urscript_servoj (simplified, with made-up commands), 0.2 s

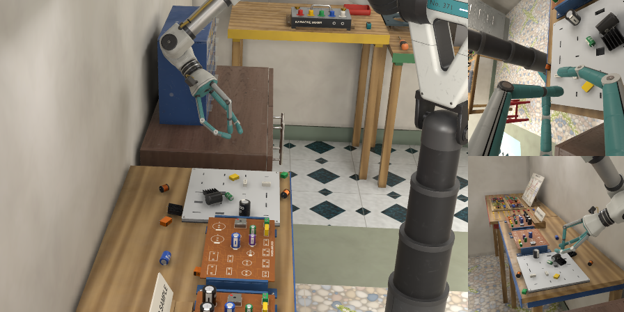R joints 46 93 -88 76 150 -84 43, 207 -530 155, -7 80 -60, 5 -60 -80, 39, tips 0 24 184, 23 14 199, -23 14 200. Torso joints 521. Base. Camera 1498 843 1033, -61 -65 -45, -74 67 2
servoj([0.8087, 1.6283, -1.5398, 1.3319, 2.6157, -1.4678, 0.7580])
rq_move(198)
set_thumb([0.000, 0.024, 0.184])
set_index([0.023, 0.014, 0.199])
set_middle([-0.023, 0.014, 0.200])
set_torso([0.521])
set_base([0.000, 0.000, 0.0000])

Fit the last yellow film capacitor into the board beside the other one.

servoj([0.7563, 1.5239, -1.5791, 1.2100, 2.6527, -1.4366, 0.6673])
